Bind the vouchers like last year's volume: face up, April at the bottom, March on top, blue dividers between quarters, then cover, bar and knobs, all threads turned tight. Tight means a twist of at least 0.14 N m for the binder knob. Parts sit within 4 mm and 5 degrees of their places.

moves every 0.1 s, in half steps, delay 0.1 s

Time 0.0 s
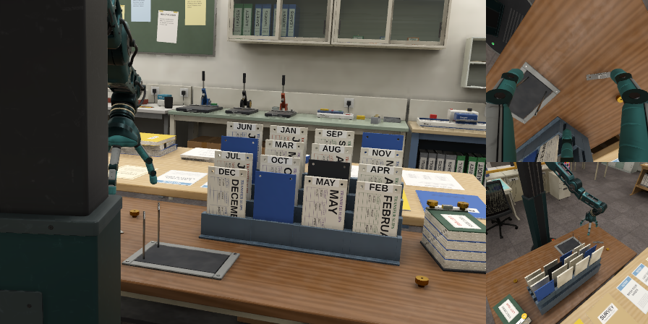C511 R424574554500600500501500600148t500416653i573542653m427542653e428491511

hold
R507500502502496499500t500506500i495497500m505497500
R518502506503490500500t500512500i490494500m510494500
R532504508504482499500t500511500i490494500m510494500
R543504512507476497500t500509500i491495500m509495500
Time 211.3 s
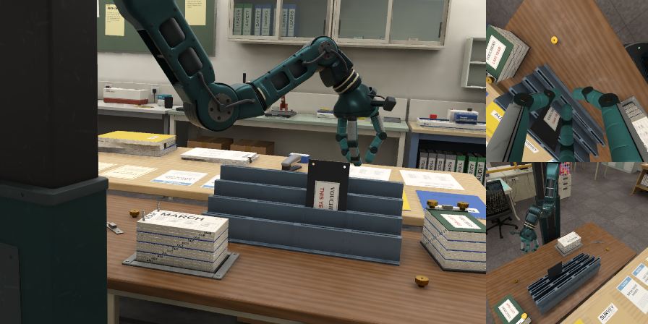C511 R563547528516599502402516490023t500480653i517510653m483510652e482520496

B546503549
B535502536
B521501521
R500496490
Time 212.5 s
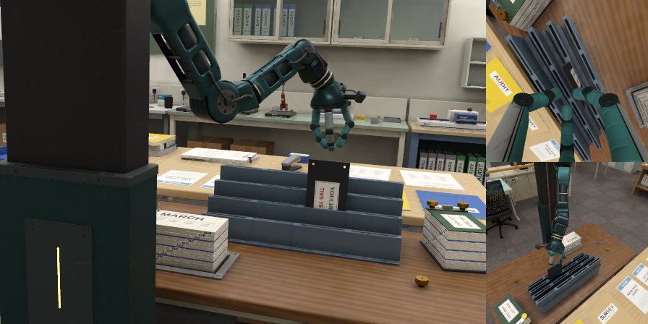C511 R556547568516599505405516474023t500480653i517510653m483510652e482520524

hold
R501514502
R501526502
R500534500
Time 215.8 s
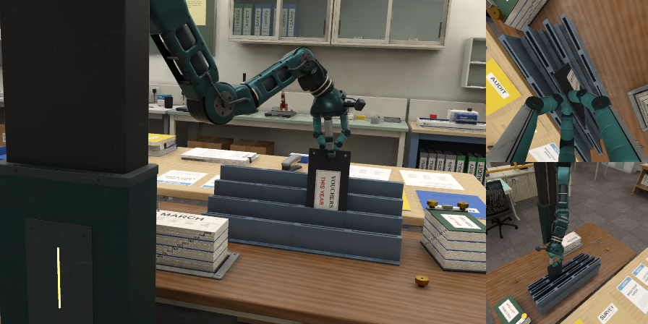C511 R556549567516599505405517475000t500494652i509505653m494503652e482520523

R448432499486494488500
R405472497474488477500
R376512492466484471500
R368536486462482469500
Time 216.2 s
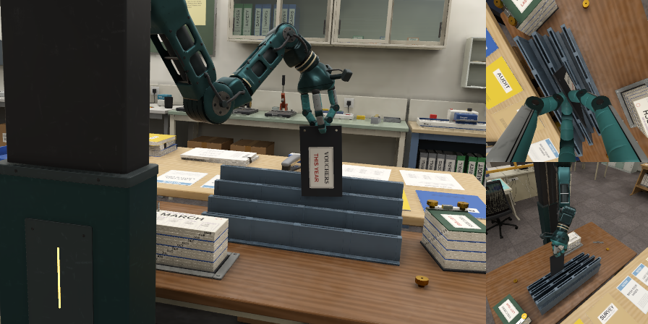C511 R546536567525597496408523468000t500494652i509505653m494503651e476522526

R373548479459478471500
R382550474459476474500
R388548472460474476500
R392546471458474477500
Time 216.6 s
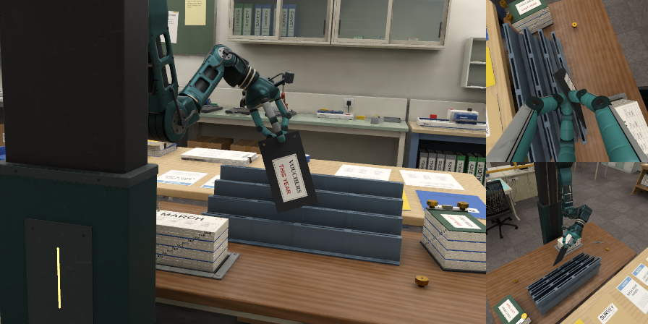C511 R519544563547585476420529447000t500494652i509505653m494503651e453531514

R395544469458474477500
R398542466458472480500
R400542465458472480500
R403542465458472480500
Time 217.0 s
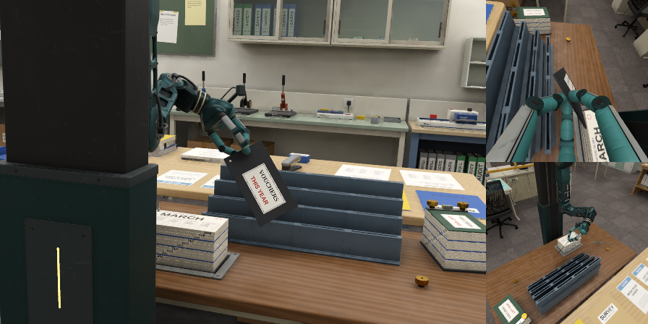C511 R498553556567566465438523425000t500494652i509505653m494503651e445534499

R404542464458472483500
R407540464458474483500
R407540464457474481500
R408540466457472481500
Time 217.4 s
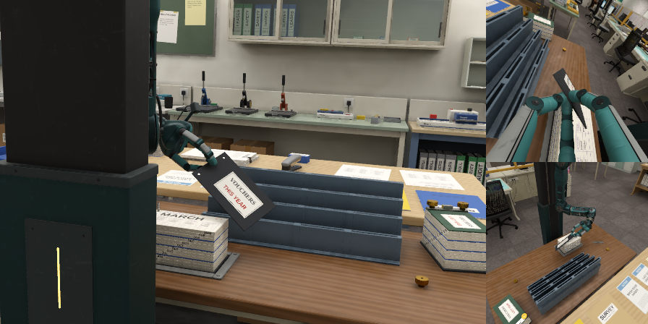C511 R477560549583544464458505409000t500494652i509505653m494503651e446534492

R411540466456472484500
R415540468456474484500
R421542471457476485500
R429542475459476487500
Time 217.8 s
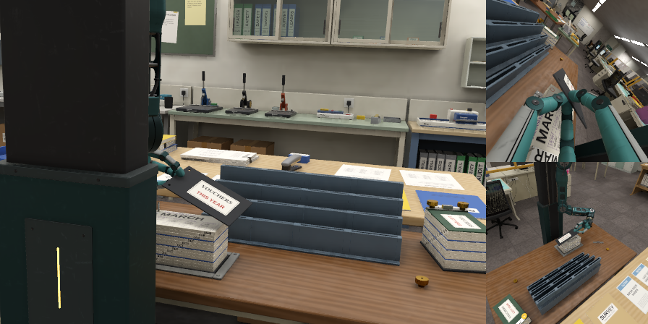C511 R459568542594521473477480405000t500494652i509505653m494503651e445534495

R444544481463480489500
R460548489469484494500
R475548494478490498500
R487544497487494500500
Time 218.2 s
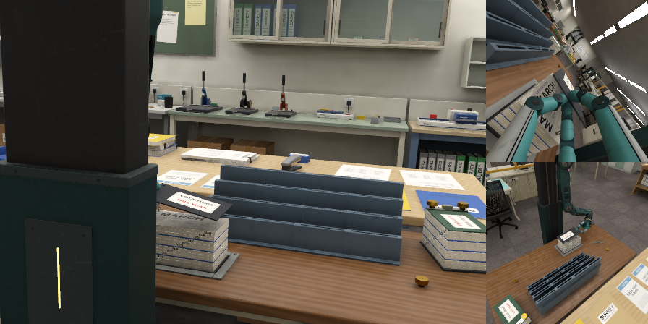C511 R446577538599507485490457410000t500494652i509505653m494503651e437533500

R496532498
R500516500498500501500
hold
hold
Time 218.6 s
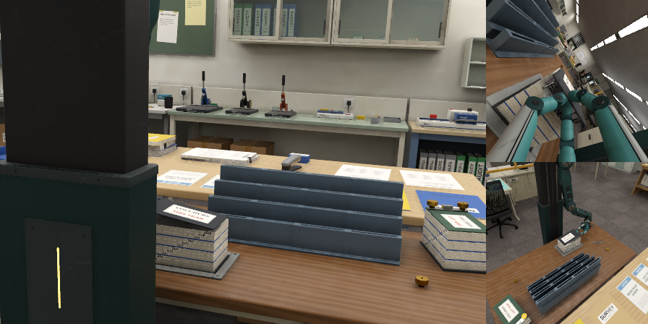C511 R445584538599505488492452413000t500494652i509505653m494503651e432533503

hold
R500502500500500497500
R498504501499500493500
R497504503500500497500
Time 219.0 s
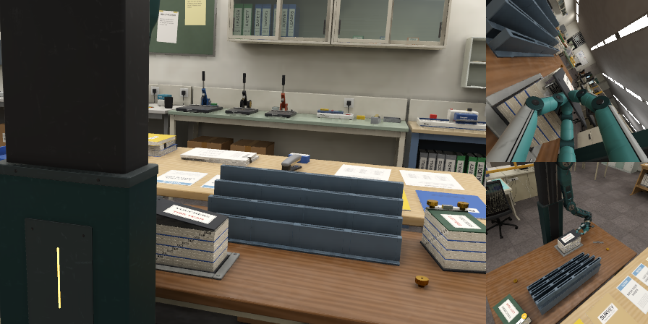C511 R445584538599505488491452413000t500494652i509505653m494503651e431532503

R497506503503500510500
R500508500504500517500
R502506499504498517500
R502504499503498513500
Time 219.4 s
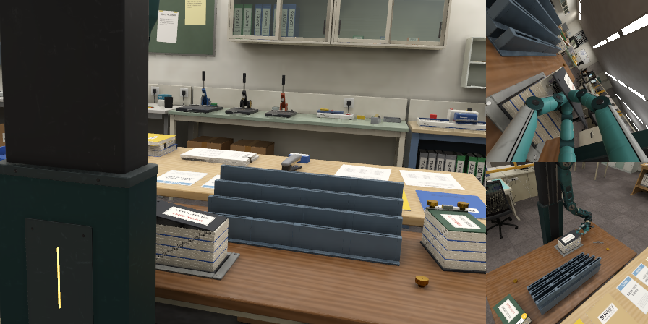C511 R444585538599510488494453412000t500494652i509505653m494503651e432533503

R502502499502500506500
hold
hold
R488500504501500502500t500518488i474485480m522487482
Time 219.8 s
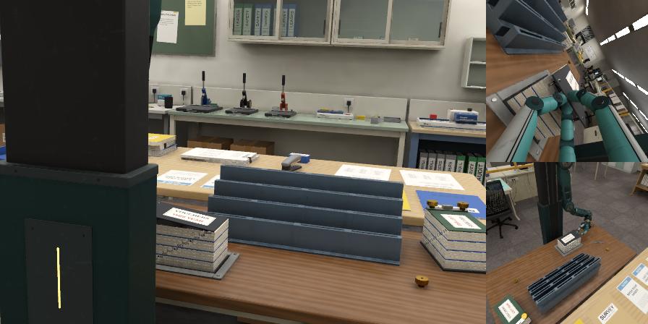C511 R444586538598516489497454411000t500494652i509505653m495503651e435533501

R473498508501500504500t500503495i489494491m507496492
R453488515503502507500t500485500i508505498m488507500
R433480525507504512500t500479501i515508499m481511501
R431478532512512518500i518510502
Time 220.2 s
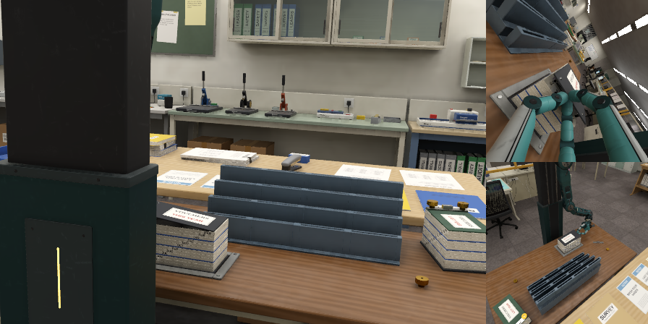C511 R440585540598519488498455411000t500491650i508505650m493504650e432533503

R439480539520520525500t500489501i512507502
R453484540525524528500
R464488542528528531500
R471492541528530531500
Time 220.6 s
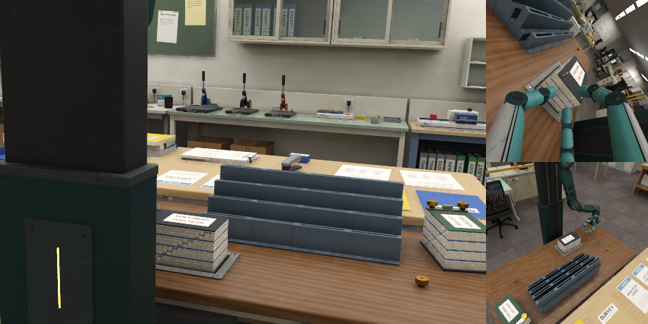C511 R427581547591537480493467406039t500472652i525514652m476514652e425530508

R476496540528530531500
R479498540528530531500
R482500538529532530500
R484500538529532530500
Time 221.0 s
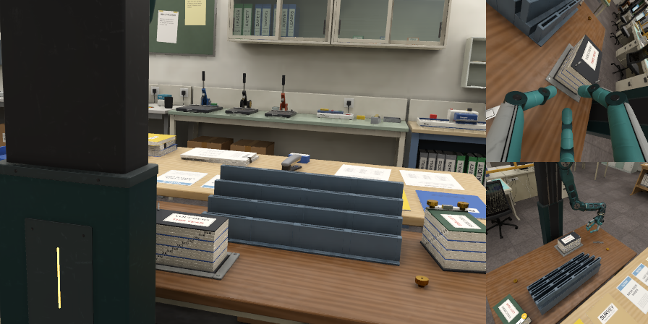C511 R421581556573562471477483404040t500472652i525514652m475514652e424529513

R486502537529530530500
R488504536528530531500
R488506536527532530500
R489508537528532529500
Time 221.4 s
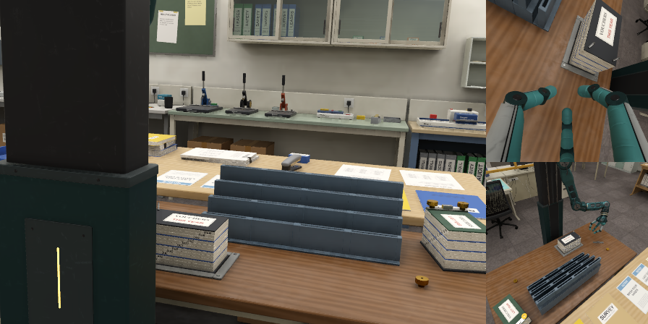C511 R417582564549582472457495410040t500472652i525514652m475514652e426529516

R489512537529532530500i499500500
R491516533529532530500
R491522533528532529500
R491534533528530529500
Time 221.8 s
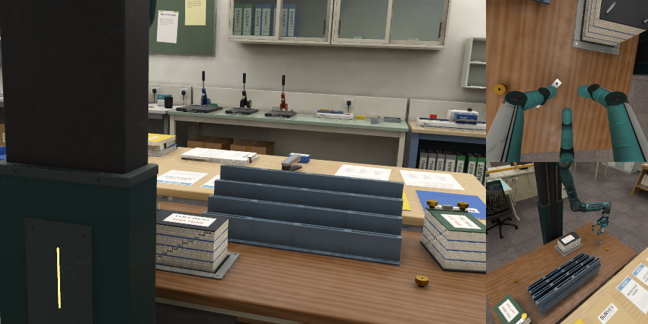C511 R414585572524596482437501423040t500472652i525514652m475514652e429530516

R490546529524526527500
R492558522519520521500
R494564515513514513500
R498558507508508507500
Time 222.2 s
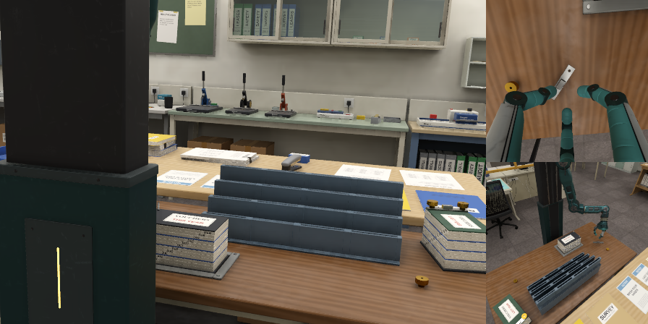C511 R411595579503600497423500437040t500472652i524514652m475514652e432531514

R500542503
R500522500
hold
R500500500
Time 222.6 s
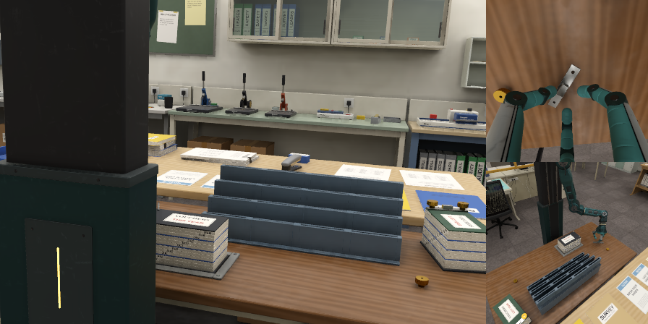C511 R411604580500600500420500440040t500472652i524514652m475514652e432530515

hold
R500502500t500503500i498499500m502499500
R500512500t500503499i496498499m503498499
R500522500t500510497i487493495m512493495
R500524500t500501500i499499500m501499500
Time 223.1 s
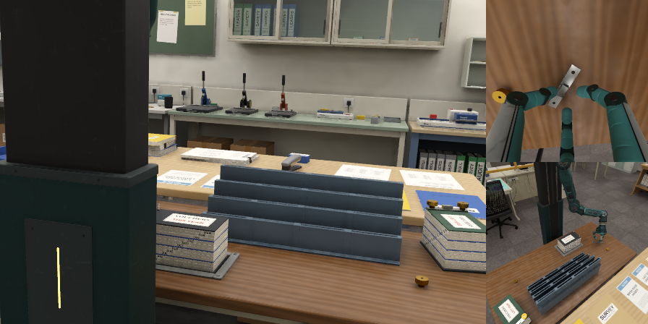C511 R410605580500600500420500440036t500474652i523513652m477513652e431530515

R500522500t500506498i492496497m508496497
R500518500t500496502i505503503m495503503
R500512500
hold
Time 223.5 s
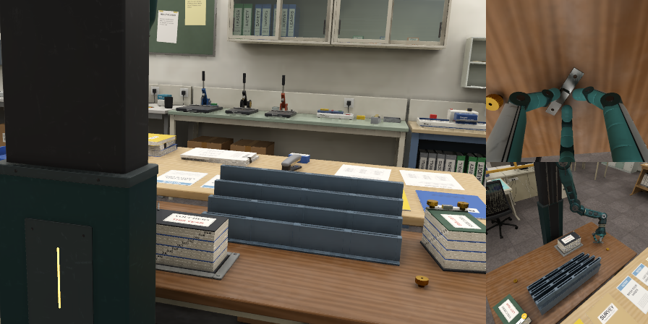C511 R411610580500600500420500439023t500479651i516509650m483510650e430530517

Rm498501501
hold
R500500500
Rt500503500i497498500m502499500
Rt500505500i495497500m504497500
Rt500505500
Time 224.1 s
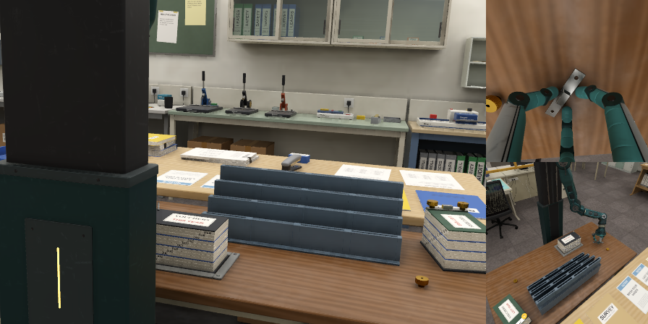C511 R410611580500600500420500439032t500475653i521512653m478512653e430530517

Rt500505500i495497500m505497500
Rt500505500i495497500m505497500
Rt500500499i495497500
Rt500500499i494496499m505497500
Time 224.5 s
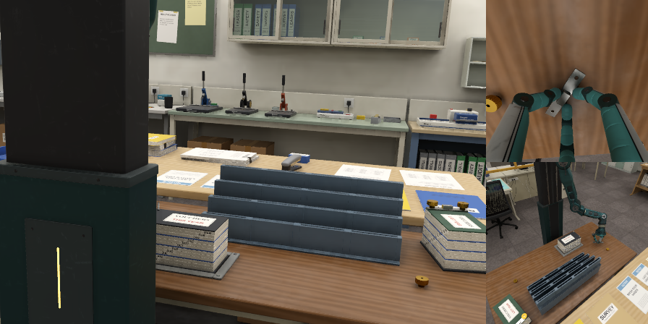C511 R410611580500600500420500439022t500480653i517510653m484509653e430530517

Ri493496499m505497500
Ri493496499m505497500
Rt500501500i493496499m501500500
Ri493496498m500500499
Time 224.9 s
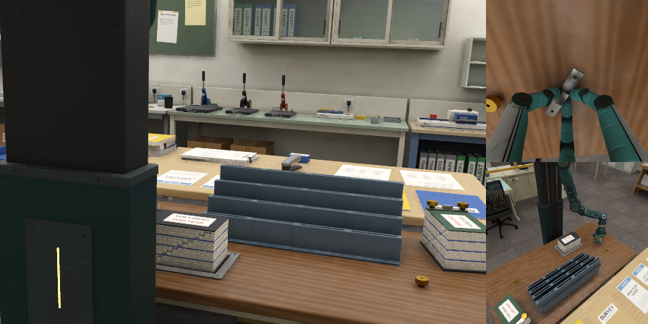C511 R410611580500600500420500439016t500478653i512507654m488507653e430530517

Rm502499499
R501502502t500506498i493496496m506496497
Rt500509496i490494493m510494495
Rt500512495i487493492m512493494
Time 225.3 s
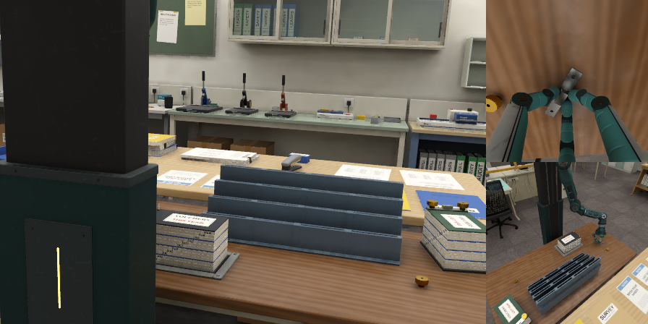C511 R410611580500600500420500439014t500477653i509505654m490506652e430530517

Ri489493493
Rt500512495i490494494m509495495
Ri491494495
R500498500
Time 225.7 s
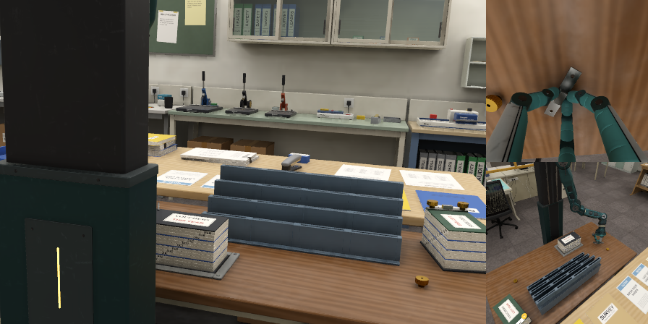C511 R410611580500600500420500439010t500477653i507504652m492505652e430530517

R500486500
R498472501i492494495m508494495
R497454503500502500500i492494495m508494495
R495440504500504500500i493494495m507494495
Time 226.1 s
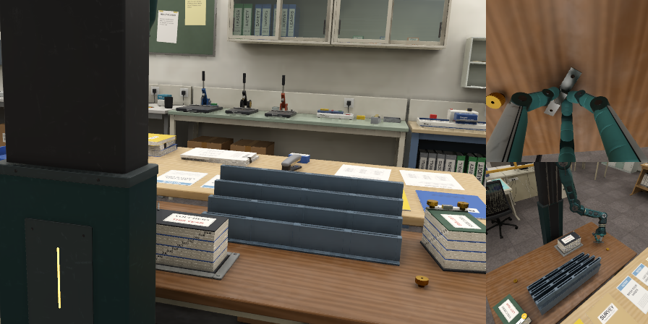C511 R410608580500600500420500440010t500477653i507504653m492504652e431530516

R490428513500508500500i493494495m507494495
R482420522499514498500i493493495m507493495
R473412530499520498500i493493495m507493495
R469412532500520500500i493493495m507493495
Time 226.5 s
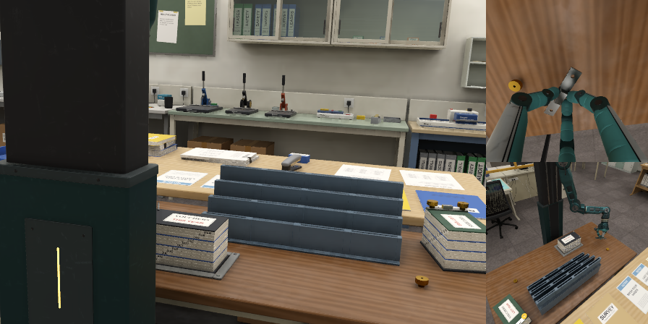C511 R408593583500600500417500445010t500477653i507504653m492504652e430530518

R473420530500518500500i494493495m507493495
R479432525498516501500i494493495m507492495
R482446519498514501500i494493495m507492495
R487460516500512500500i494493495m506492495
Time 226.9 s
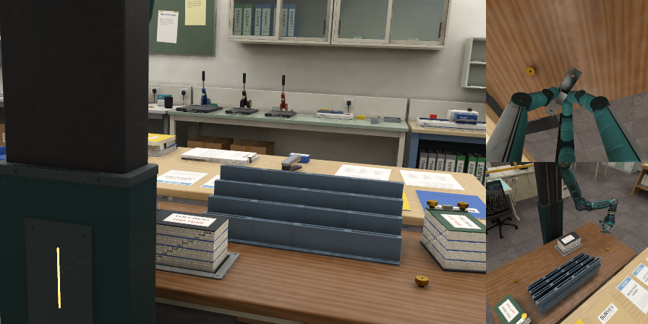C511 R403576589500600500410500457010t500477653i507504652m492504652e424525526

R492478509i495493496m506492495
R497492503i495493496m506492495
Ri495492496m506492495
Ri495492496m506492495
